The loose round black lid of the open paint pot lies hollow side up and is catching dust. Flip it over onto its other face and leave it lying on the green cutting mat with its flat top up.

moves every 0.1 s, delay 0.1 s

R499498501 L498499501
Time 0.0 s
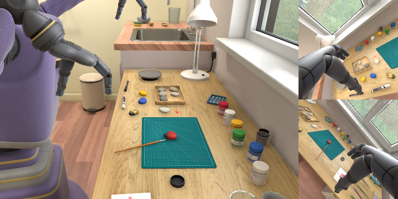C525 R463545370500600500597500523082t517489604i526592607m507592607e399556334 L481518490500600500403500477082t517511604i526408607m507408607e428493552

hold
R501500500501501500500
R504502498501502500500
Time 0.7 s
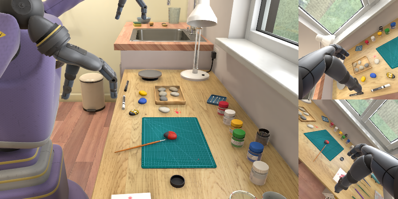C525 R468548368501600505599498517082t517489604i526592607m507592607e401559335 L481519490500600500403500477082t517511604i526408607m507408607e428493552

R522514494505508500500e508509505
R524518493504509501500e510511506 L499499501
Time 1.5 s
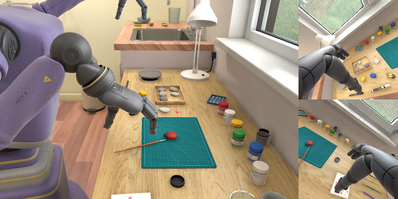C525 R490566363500599516600501492082t517489604i526592607m507592607e409567340 L481518490500600500403500477082t517511604i526408607m507408607e428493552

R528532504499507501500e516511511
R527531505497506501500e517509512
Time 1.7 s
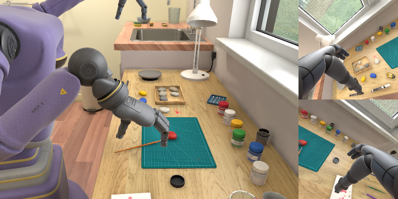C525 R496573363500599517599502485082t517489604i526592607m507592607e412570342 L481518490500600500403500477082t517511604i526408607m507408607e428493552

R524530507496505501500e516509512
R522528508496504500500
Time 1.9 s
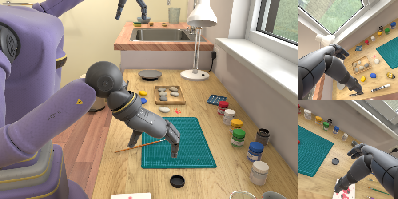C525 R503580364500599515598503481082t517489604i526592607m507592607e415572345 L481518490500600500403500477082t517511604i526408607m507408607e428493552

R520526509495503500500
R518522509495502500500
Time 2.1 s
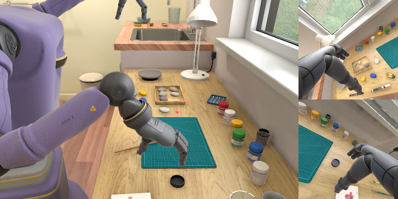C525 R508587365499599512597503478082t517489604i526592607m507592607e418573347 L481518490500600500403500477082t517511604i526408607m507408607e428493552

R516519509495502500500
R513516509495501499500
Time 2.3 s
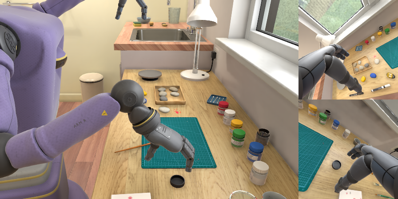C525 R512592366499600508597503476082t517489604i526592607m507592607e421574349 L481518490500600500403500477082t517511604i526408607m507408607e428493552

R511512508495501499500e510501507
R508509506496500499500
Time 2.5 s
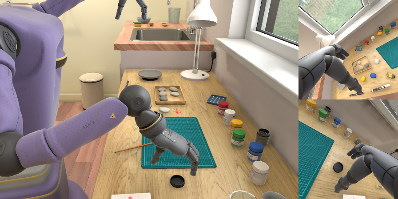C525 R516597369499600504597501475082t517489604i526592607m507592607e425575352 L481518490500600500403500477082t517511604i526408607m507408607e428493552

R505505504
R502503503499500500500
